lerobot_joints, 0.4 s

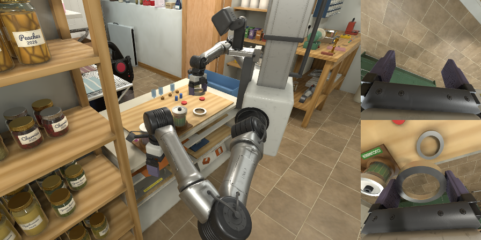R joints 121 52 -111 128 -68 80 -79, 383 -206 187, -6 5 -100, -51 -86 -2, 87. L joints 137 95 -111 130 -75 112 -142, 299 449 223, 0 0 -100, 0 -100 0, 94. Torso joints 397. Base. Camera 33 917 756, 32 -77 -56, -92 -38 0
{"right_j1.pos": 121.3, "right_j2.pos": 52.1, "right_j3.pos": -111.4, "right_j4.pos": 128.3, "right_j5.pos": -68.3, "right_j6.pos": 80.0, "right_j7.pos": -78.9, "right_grip.pos": 93, "left_j1.pos": 136.8, "left_j2.pos": 94.8, "left_j3.pos": -110.6, "left_j4.pos": 129.6, "left_j5.pos": -75.5, "left_j6.pos": 112.2, "left_j7.pos": -141.6, "left_grip.pos": 100, "t1.pos": 397.3, "forward.pos": 0.0, "left.pos": 0.0, "turn_left.pos": 0.0}

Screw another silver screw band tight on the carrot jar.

{"right_j1.pos": 119.3, "right_j2.pos": 35.4, "right_j3.pos": -106.5, "right_j4.pos": 118.2, "right_j5.pos": -65.1, "right_j6.pos": 79.4, "right_j7.pos": -91.0, "right_grip.pos": 80, "left_j1.pos": 136.8, "left_j2.pos": 94.8, "left_j3.pos": -110.6, "left_j4.pos": 129.6, "left_j5.pos": -75.4, "left_j6.pos": 112.2, "left_j7.pos": -141.6, "left_grip.pos": 100, "t1.pos": 397.2, "forward.pos": 0.0, "left.pos": 0.1, "turn_left.pos": 0.0}
